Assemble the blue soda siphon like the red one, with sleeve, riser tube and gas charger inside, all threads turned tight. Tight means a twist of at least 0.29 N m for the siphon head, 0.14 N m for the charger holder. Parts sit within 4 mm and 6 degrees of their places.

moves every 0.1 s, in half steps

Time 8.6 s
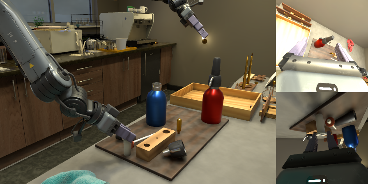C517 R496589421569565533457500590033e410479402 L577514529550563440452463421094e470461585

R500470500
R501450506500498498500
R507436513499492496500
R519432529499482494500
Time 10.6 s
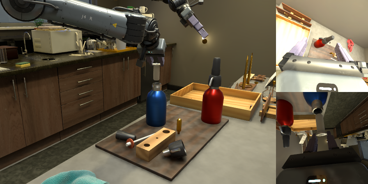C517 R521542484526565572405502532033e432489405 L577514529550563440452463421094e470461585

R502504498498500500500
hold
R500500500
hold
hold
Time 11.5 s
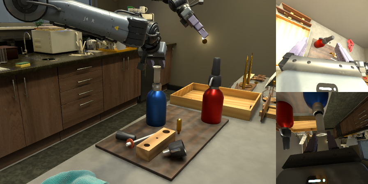C517 R522545485525564572405501532033e434489405 L577514529550563440452463421094e470461585

R500546502500502500500e506500507
R500550500e508500507
R500548500500500500515e513502503
R500542500
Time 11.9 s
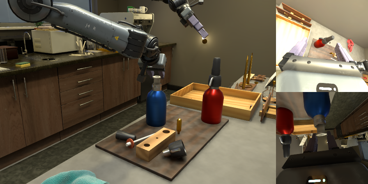C517 R522556485526564572405501532033e436489406 L577514529550563440452463421094e470461585

R500532500
R500516500
hold
hold
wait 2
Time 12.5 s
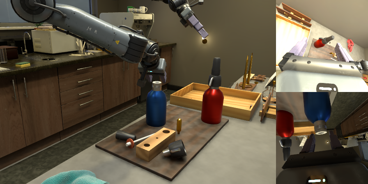C517 R522559485526564572405501533048e438490406 L577514529550563440452463421094e470461585

R496490493
R492478483
R489466470498500498500
R485460460495498497500
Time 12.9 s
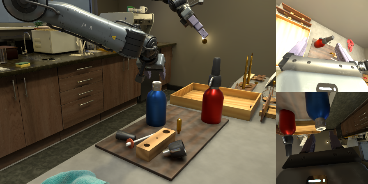C517 R520554480526565571405502532048e434489404 L577514529550563440452463421094e470461585

R484476463491490488500
R485498467487480478483
R482518465479468470500
R479532460473460461500
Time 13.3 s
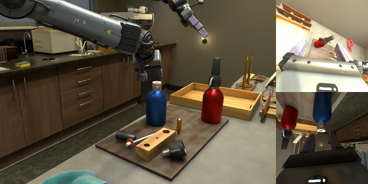C517 R516554472526569567404523513043e431488395 L577514529550563440452463421094e470461585

R473540453467448452500e500492434
R467546444462440447500
R466548440457434446500
R466550438457430446500
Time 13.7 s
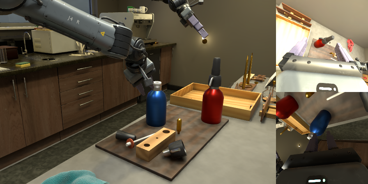C517 R509564460526578558426554460031e432486379 L577514529550563440452463421094e470461585

R466548438458428450500
R466548436457428452500
R466546436457426454500
R464546438458424458500e524480450
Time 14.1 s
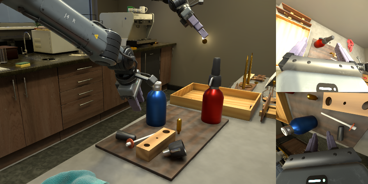C517 R502575446526585546482551416031e438481363 L577514529550563440452463421094e470461585

R464544436457422460500e526482458
R464544438457422464500e528482461
R466540440461426470500e530484467
R470534447463432473500e525488474
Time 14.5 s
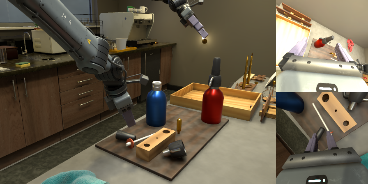C517 R494584433526591533543520412031e444477354 L577514529550563440452463421094e470461585

R474528457471444480500e519490482
R480520465479456486500
R489514476484470491500
R493510485490482494500
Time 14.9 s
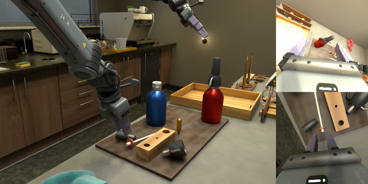C517 R491588426526593527569501427031e448475351 L577514529550563440452463421094e470461585

R495504495495492497500
hold
hold
hold
hold
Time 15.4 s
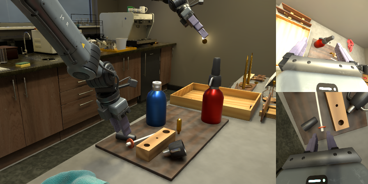C517 R490588425527593526570500429031e448475351 L577514529550563440452463421094e470461585

R502510502
R505520503
R508534507500498500500
R508544508
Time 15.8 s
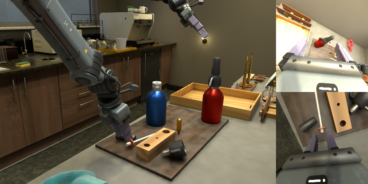C517 R491594426527593526571500429031e449477354 L577514529550563440452463421094e470461585

R508546507
R505540505
R505530503502500500500
R502522502502500500468
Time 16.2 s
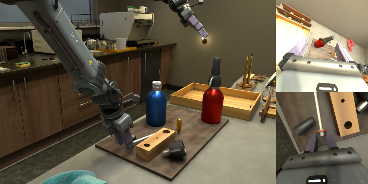C517 R492602427527593527571500429031e451481360 L577514529550563440452463421094e470461585

R500514500
R500506502
hold
hold
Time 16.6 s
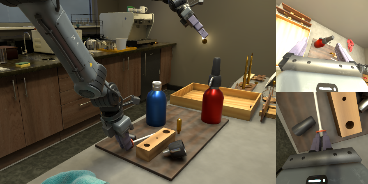C517 R493603428527592527571500429011e451482362 L577514529550563440452463421094e470461585

hold
hold
R500488498
R502472500
R503454503500504502500
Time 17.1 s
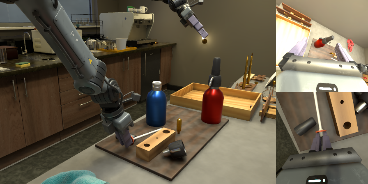C517 R493599427527593527570500429011e451481360 L577514529550563440452463421094e470461585

R504442509504510501500
R511440522513522501500e475486479
R518440535521536502500
R524432552530550506500
